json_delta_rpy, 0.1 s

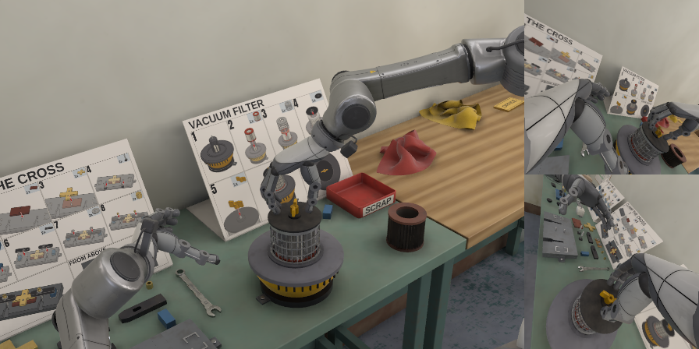R 640 57 1057, 0 3 -100, 68 73 2, 44, tips 14 20 134, 25 81 135, 6 80 135, -12 81 131. L 642 274 1085, 0 -91 -40, -100 0 -1, 104, tips 8 21 127, 25 -124 128, 7 -124 128, -11 -125 124. Base. Camera -131 652 1677, 72 -49 -49, -59 -81 -5

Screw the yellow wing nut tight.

{"right": {"position": {"x": -0.6, "y": 8.7, "z": 0.1}, "rotation": {"roll": -0.4, "pitch": 0.0, "yaw": 0.0}, "grip": 0.43}}
